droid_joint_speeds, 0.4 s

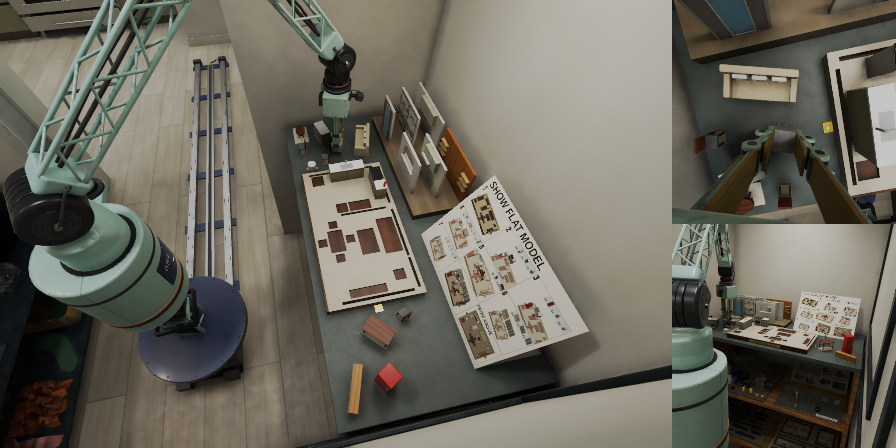R joints -21 48 97 0 36 45, 795 297 55, 0 0 -100, -41 -91 0, 35. Torso joints 176. Base. Camera 540 -605 949, 14 52 -84, 96 -28 -1

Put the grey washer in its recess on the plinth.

[0.01, -0.03, 0.01, 0.00, 0.01, -0.01, 0.86, 0.000, 0.000, 0.000, 0.000]
